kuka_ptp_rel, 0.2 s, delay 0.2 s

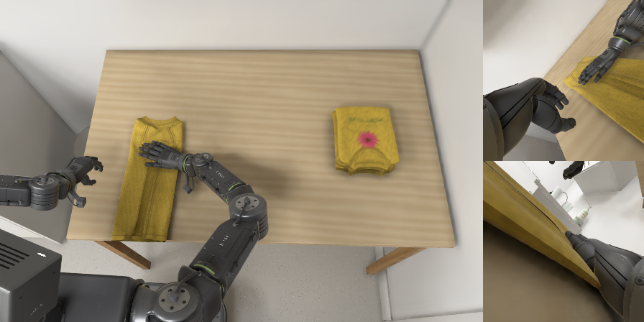R joints 58 28 -97 65 -8 24 67, 553 -15 757, 17 46 -87, 29 82 49, 24, tips 46 88 63, 23 120 81, 4 129 86, -15 122 81, -33 103 72. L joints 98 52 -123 135 24 -61 93, 447 131 912, 14 -4 -99, -96 25 -14, 26, tips 13 -20 105, 18 -59 106, 3 -58 106, -11 -59 102, -23 -61 91. Torso joints 718. Base. Camera 51 -361 1952, 40 6 -91, 6 -100 -4

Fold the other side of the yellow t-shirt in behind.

R: PTP_REL {A1 3.16, A2 1.35, A3 -2.50, A4 3.86, A5 -0.29, A6 -2.79, A7 2.82}
R: GRIP(24.2)
L: GRIP(26.0)
